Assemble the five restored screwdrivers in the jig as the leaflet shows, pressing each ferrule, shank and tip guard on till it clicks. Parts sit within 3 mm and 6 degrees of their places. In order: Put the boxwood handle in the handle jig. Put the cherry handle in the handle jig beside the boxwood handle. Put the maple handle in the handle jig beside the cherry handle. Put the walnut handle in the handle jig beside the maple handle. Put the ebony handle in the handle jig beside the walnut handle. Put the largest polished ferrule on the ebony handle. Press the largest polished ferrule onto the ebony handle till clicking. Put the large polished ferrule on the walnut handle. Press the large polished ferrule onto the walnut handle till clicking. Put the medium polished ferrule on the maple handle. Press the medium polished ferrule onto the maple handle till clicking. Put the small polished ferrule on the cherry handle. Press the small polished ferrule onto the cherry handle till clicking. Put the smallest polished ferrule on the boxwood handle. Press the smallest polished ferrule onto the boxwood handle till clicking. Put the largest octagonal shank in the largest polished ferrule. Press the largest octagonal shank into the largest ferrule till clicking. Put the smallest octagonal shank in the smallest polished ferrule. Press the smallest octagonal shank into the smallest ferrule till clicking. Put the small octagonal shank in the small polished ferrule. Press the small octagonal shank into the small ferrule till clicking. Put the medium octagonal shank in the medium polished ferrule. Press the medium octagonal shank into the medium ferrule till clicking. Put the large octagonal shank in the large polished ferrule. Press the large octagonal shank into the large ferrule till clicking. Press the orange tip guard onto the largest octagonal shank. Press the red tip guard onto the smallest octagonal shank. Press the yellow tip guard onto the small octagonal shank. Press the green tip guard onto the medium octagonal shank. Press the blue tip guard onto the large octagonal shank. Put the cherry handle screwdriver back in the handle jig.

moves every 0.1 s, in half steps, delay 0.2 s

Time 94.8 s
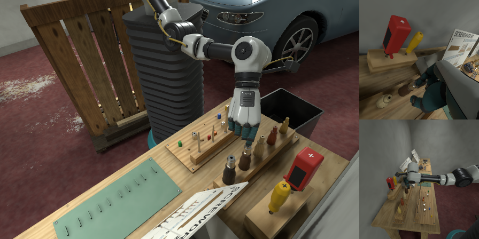C542 R541607345504600498478499402014t515526624i515567625m506543570r490539563l479539558e496568434

R501520506i500502501m500500502r500501501
Ri500503501m500501502
Ri500504501r500501501
R499520506
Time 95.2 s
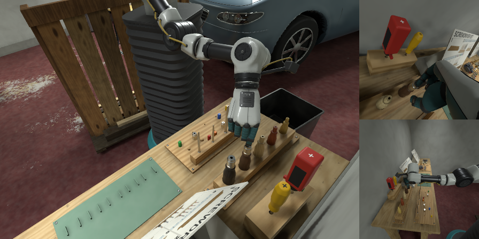C542 R541607344504600497478498402013t515526624i515565625m507542572r490540565l479539559e496568434

Ri500504502
Ri500504502
R497508508t500495500i500510501
R492486513i500511501
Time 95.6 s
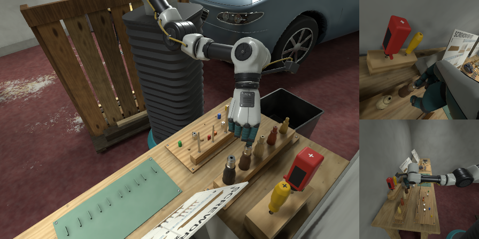C542 R541607344504600497478498402014t515526624i515566625m507543574r490540566l479539559e496568434

R477476525i500510500
R455480544i499503500
R438496565i499497500
R427506574i500495500
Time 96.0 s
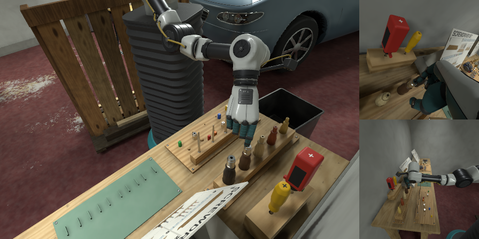C542 R539605346504600498478499402024t515521624i515577626m507543574r490541566l479539559e493570435

R425516574
R427528570
R430540564
R429550560
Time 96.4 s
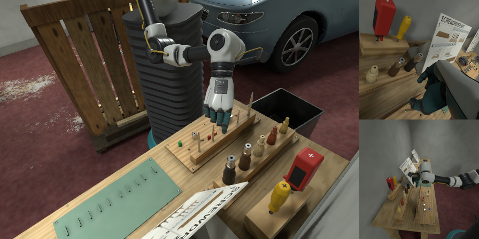C542 R525607360504600498478499402022t515521624i515573626m507543574r490541566l479539559e474583441

R435556555
R440564552
R451560545
R464550533
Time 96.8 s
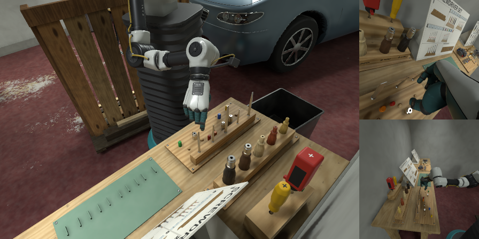C542 R510617373504600498478499402022t515521624i515573626m507543574r490541566l479539559e452589448

R479532521
R491514509
hold
hold
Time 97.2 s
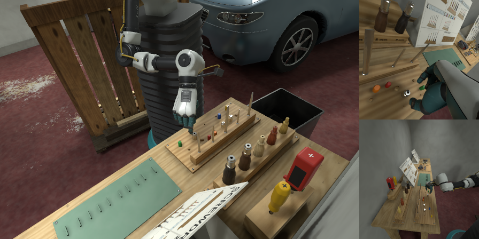C542 R502628380504600499478500402022t515521624i515573626m507543574r490541566l479539559e441590454

hold
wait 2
R502498502
R504498499
hold
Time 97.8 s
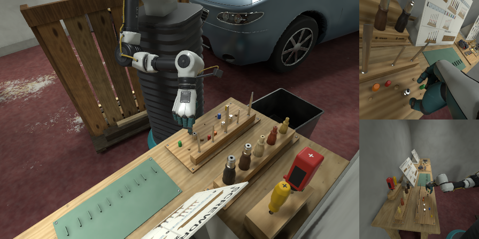C542 R501629380504600499478500402022t515521624i515573626m507543574r490541566l479539559e441590454

R502498502
hold
hold
R504514501t500505500i500493500
R506530501
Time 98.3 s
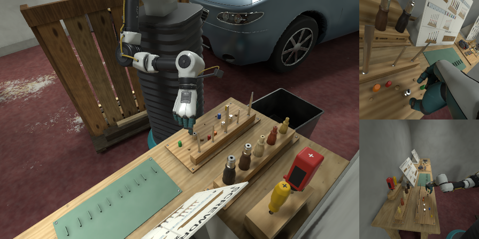C542 R502629380504600499478500402022t515521624i515573626m507543574r490541566l479539559e442591454

R508540501t500505500i500493500
R508538499t500504500i500493500
R506530501500502500500t500504500i500493500
R502516502t500505500i501492500
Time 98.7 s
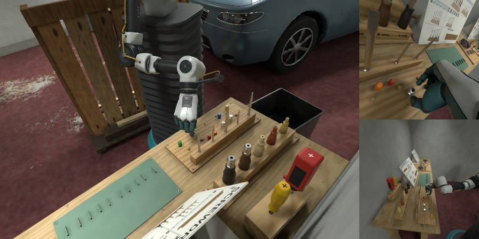C542 R503635380504600499478500402014t515525624i515566626m507543574r490541566l479539559e444592456

R500506502t500505500i501492500
Rt500501500i501496499
Rt500506498i501493497m500500499r500500499l500500499
Rt501508497i502491496m500500497r500500497l501500497
